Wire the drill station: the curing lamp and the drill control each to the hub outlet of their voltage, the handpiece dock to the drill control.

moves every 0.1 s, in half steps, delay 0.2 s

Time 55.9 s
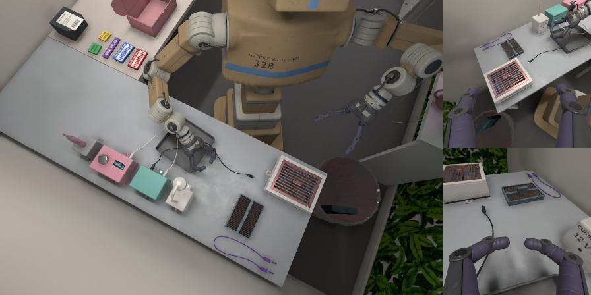C575 R497750298558557442430500429021t500481630i500519630e439721386 L600693317449573455441509580126t500575646i500426647e686647367

R604512487505466506500
R603518486505466504500
R595524487503470505500
R571530493502480504500
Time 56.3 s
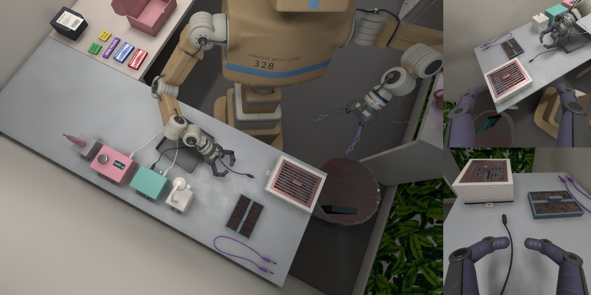C575 R520753295568562460449500414021t500481630i500519630e450722367 L600693317449573455441509580126t500575646i500426647e686647367

R538530496501492502500
R515518499
R504504503
R499498503
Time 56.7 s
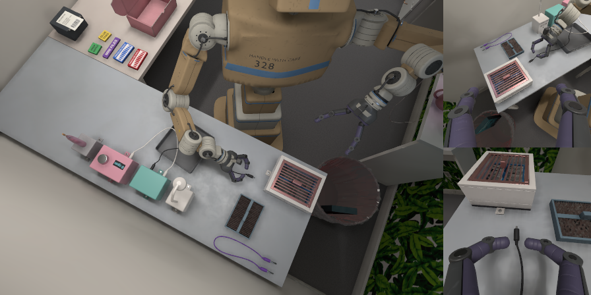C575 R534760293571564470460501408021t500481630i500519630e458723361 L600693317449573455441509580126t500575646i500426647e686647367

hold
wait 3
R496496502
hold
hold
